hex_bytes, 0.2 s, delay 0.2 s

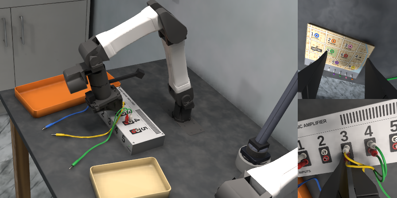R 6 809 1120, 24 96 15, 53 0 -85, 10. L 251 769 521, -3 100 3, 59 4 -81, 75. Camera 1680, 7 56 83, 99 -13 0

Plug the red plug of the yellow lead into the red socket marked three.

7F18008348057F67FEF86800800800800800800000
